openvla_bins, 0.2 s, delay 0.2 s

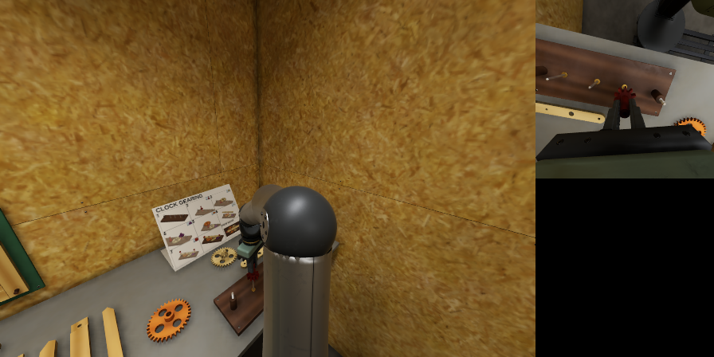R -56 327 661, 0 94 34, -46 31 -83, 15. Base. Camera 671, 0 -94 -34

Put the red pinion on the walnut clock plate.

129 131 130 128 128 128 1 128 128 128
